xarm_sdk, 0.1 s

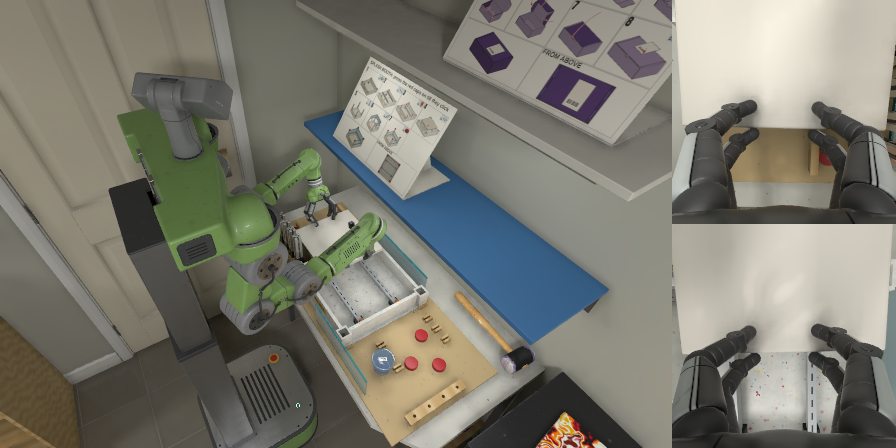R 489 -5 111, 0 36 -93, 100 0 0, 60, tips 18 -38 146, 18 38 147, -18 38 146, -18 -38 147. L 489 233 112, 0 -34 -94, -100 0 0, 60, tips 18 38 147, 18 -38 147, -18 -38 147, -18 38 146. Base. Camera -67 -807 1240, 37 61 -70, 86 -51 0
right.set_servo_cartesian([489.0, -4.9, 111.0, -179.9, -20.9, 89.9])
right.set_gripper_position(407)
right.move_thumb(18.4, -38.1, 146.5)
right.move_index(18.4, 38.4, 146.7)
right.move_middle(-18.4, 38.0, 146.5)
right.move_ring(-18.4, -37.8, 147.0)
left.set_servo_cartesian([489.5, 233.5, 112.2, 180.0, -20.0, -90.1])
left.set_gripper_position(406)
left.move_thumb(18.3, 38.2, 146.8)
left.move_index(18.4, -38.1, 146.7)
left.move_middle(-18.4, -38.1, 146.6)
left.move_ring(-18.4, 38.1, 146.3)
base.move(0.0, 0.0, 0.0)

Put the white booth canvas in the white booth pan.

right.set_servo_cartesian([489.0, -46.9, 112.5, -179.9, -21.2, 89.8])
right.set_gripper_position(408)
right.move_thumb(18.4, -38.2, 146.5)
right.move_index(18.4, 37.5, 146.7)
right.move_middle(-18.4, 38.4, 146.5)
right.move_ring(-18.4, -38.8, 146.0)
left.set_servo_cartesian([488.9, 184.5, 112.6, 179.9, -20.9, -90.1])
left.set_gripper_position(404)
left.move_thumb(18.3, 38.4, 146.8)
left.move_index(18.4, -38.0, 146.8)
left.move_middle(-18.4, -37.5, 147.1)
left.move_ring(-18.4, 37.3, 146.8)
base.move(-0.2, 0.0, 0.0)
